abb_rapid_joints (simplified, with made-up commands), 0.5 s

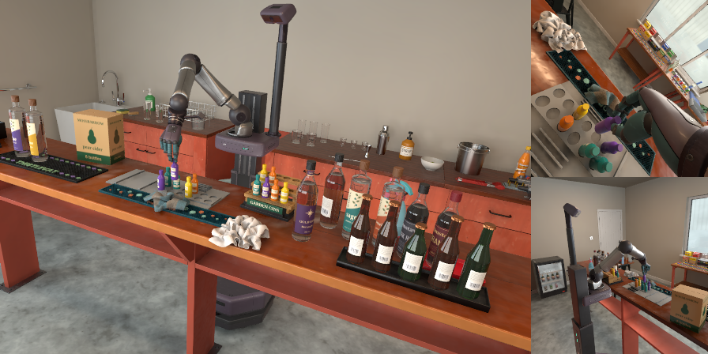R joints 58 47 68 100 -55 31 11, 594 -36 168, 0 0 -100, 95 31 0, 10, tips 15 33 124, 24 59 125, 6 58 125, -10 40 60, -21 39 55. Torso joints 857. Base. Camera 1826 819 674, -88 -32 -35, -37 92 9
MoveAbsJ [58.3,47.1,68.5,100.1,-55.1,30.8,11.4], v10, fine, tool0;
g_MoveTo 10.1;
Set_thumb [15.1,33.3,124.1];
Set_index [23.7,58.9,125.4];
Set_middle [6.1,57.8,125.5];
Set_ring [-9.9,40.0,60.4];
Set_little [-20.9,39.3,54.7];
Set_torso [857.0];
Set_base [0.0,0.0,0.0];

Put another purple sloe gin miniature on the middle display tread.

MoveAbsJ [45.8,36.7,72.8,96.7,-50.4,39.2,22.7], v300, fine, tool0;
g_MoveTo 0.0;
Set_thumb [16.1,41.3,122.1];
Set_index [22.8,53.9,124.4];
Set_middle [6.1,53.9,123.5];
Set_ring [-9.9,41.0,58.4];
Set_little [-21.2,40.9,52.0];
Set_base [0.0,0.1,0.0];
